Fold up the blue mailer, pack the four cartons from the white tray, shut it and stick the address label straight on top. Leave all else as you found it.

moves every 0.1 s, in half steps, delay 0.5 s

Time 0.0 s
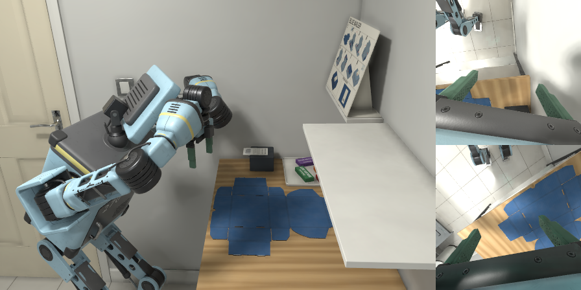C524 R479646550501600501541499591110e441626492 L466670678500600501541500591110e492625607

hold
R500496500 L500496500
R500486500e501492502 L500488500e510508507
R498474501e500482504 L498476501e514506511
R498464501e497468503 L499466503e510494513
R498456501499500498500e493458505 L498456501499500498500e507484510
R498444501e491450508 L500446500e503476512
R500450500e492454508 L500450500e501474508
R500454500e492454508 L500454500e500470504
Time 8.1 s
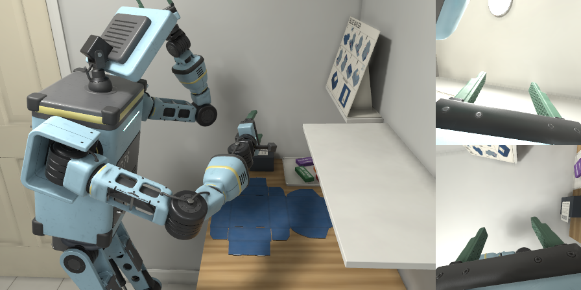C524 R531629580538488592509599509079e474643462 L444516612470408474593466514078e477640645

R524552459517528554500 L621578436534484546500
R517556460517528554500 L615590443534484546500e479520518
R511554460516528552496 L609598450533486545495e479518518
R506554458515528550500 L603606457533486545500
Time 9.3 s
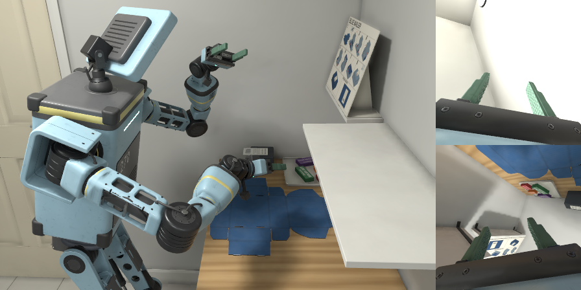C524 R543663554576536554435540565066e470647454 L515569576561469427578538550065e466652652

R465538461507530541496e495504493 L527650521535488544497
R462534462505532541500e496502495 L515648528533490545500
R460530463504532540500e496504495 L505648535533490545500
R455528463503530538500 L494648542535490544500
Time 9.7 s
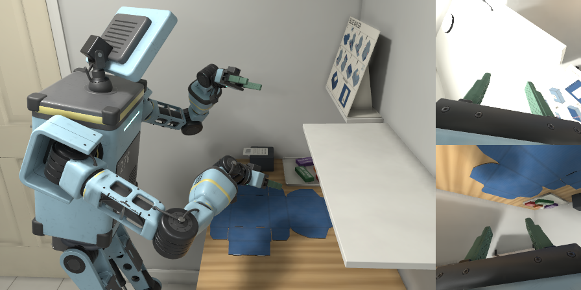C524 R538673546571557542442513581063e467650452 L527600575572508431559546566061e460652658

R453524462501530537495 L483646547537490545496
R451516463501530537500 L473638553537490545500
R448512462498530536500 L463634560535490546500
R447508460497530534500 L453630567536490547500
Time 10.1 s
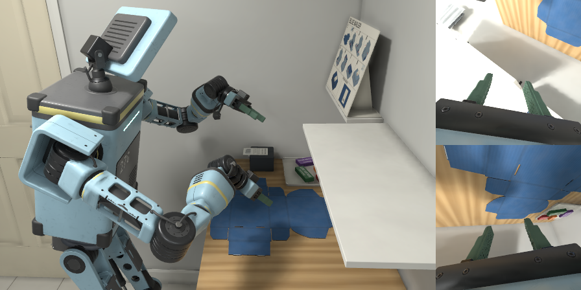C524 R530681537559575529462494592059e466651451 L531632581568547443538544582058e456652662

R448502462495530533496 L447620569535490546495
R456498469494524527500 L451592558529492537500
R469498479495516519500 L462564543523496527500
R484500488498508510500 L477534523514498516500
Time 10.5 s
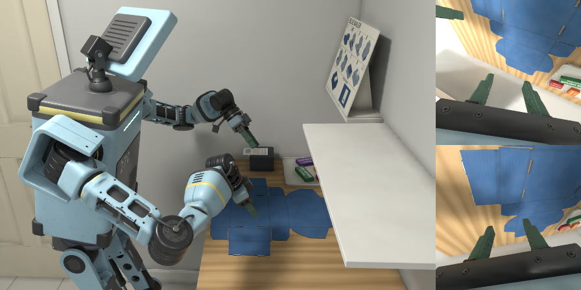C524 R519685529542589518486487598054e465653450 L525663592550579465519530594054e452652665

hold
R500500500
hold
R505504502 L507504501
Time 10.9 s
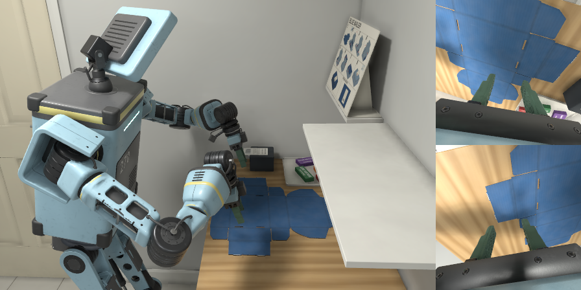C524 R510685522527596509506489599050e464653449 L515684605527595486508512599049e450652667

R532524514500500504500 L534522513499500503500
R563546525501500506500 L563544525499502507500
R579556531501500506500e524496555 L579556531500502509500
R582556532501500506500 L582556532501500506500
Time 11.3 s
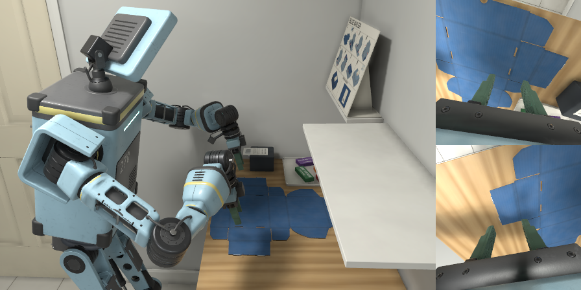C524 R509685521526596508507490599050e464653449 L514685606524596489507510599049e450652667

R582554532501498506500 L579554531501500506500
R579554531502498505500 L576554530501500506500
R571552528502500504500 L571552528500500504500
R563550525502500504500 L561552525502500504500
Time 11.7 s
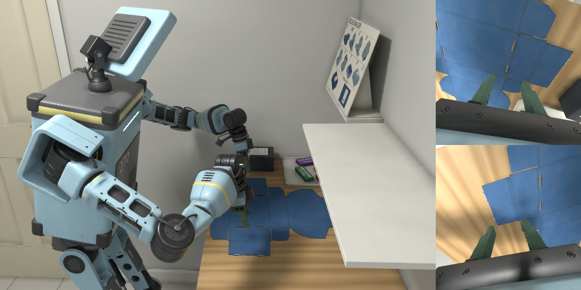C524 R520693526521597508508490599050e467653457 L525693610520597488507511599049e454654663

R544552520 L544552516501500502500
R523552514500500500500 L524554505
R510550507 L508550499
R503542503 L502542499
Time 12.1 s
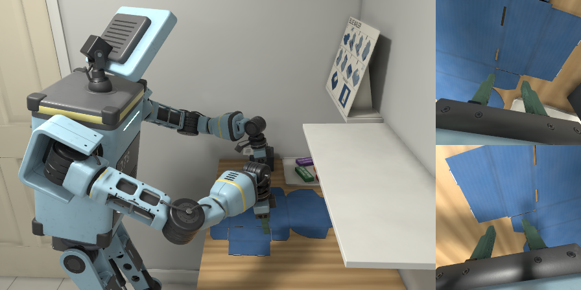C524 R536705532516598509508490599050e472651473 L542705617514598488507511599049e462655653

R500526500 L500526500
R500522500
hold
R500522500
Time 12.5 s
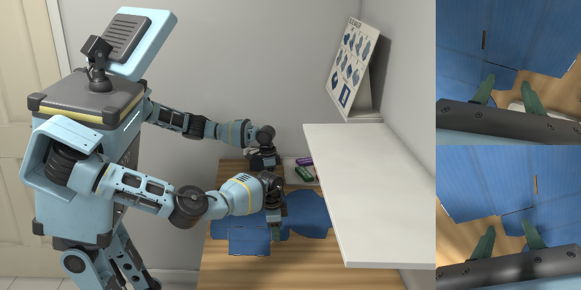C524 R542716536514599509508490599050e472651486 L548716618513599488507511599049e466657647

hold
R501514508 L499510494
R501504517 L500504485
R500502526 L499502478
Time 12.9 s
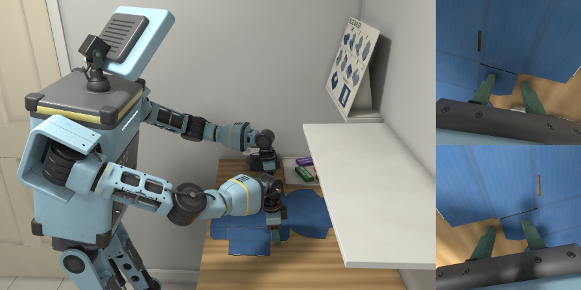C524 R542716536515599508508491599050e472650488 L548718618514598489507510599049e466657646

R500500530 L499502472
R499500513 L499502468
R497500484 L498502460
R497500458 L497502443
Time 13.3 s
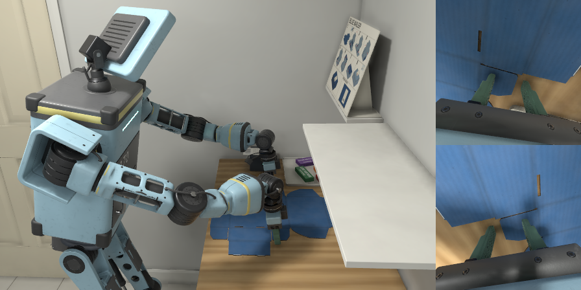C524 R542717536514599506508493599051e472650488 L548718618514599491507508599051e466657646

R496500445e495508439 L495502430
R495502439 L494502422
R493502433 L492502418
R490502432 L492502418496502502500
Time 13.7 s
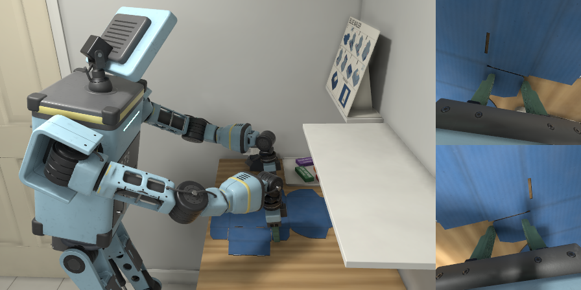C524 R542716538515599508508491599050e472651487 L547718614514599491507508599050e467658644

R490502432 L492502416
R493502433 L492502418
R492502438 L492502423
R495502448 L494502433
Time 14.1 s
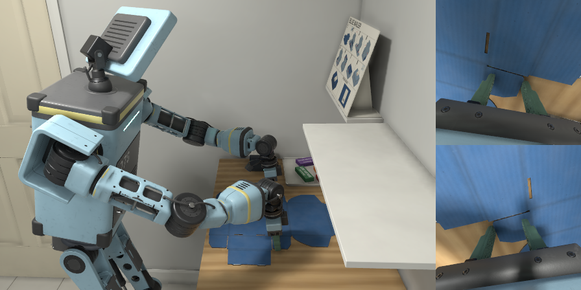C524 R541716524515599508508490599050e471653474 L547718600514599490507509599051e469660638

R495502459 L494502441e508500474
R498492475504500500500 L495494459492500501500
R499480494509502500500 L497482473487502501500
R500470509513500499500e498490481 L499470483485502500500
